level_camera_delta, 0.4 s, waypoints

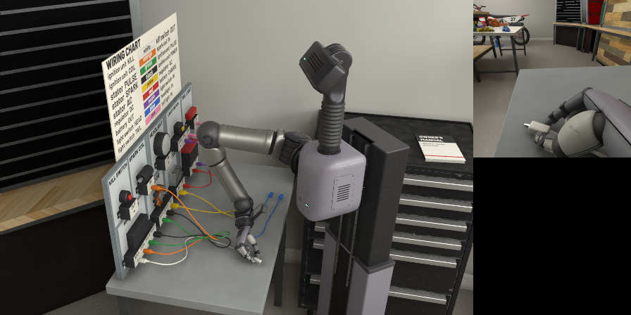R 56 1109 1278, 55 68 -49, -67 0 -74, 3, tips 13 28 104, 13 49 105, 5 38 53, -8 35 48. Base. Camera 1122, 0 49 87, 100 1 0

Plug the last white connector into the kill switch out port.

R460462465494531495497t501507498i501491497m500499501r500501499 B500500500
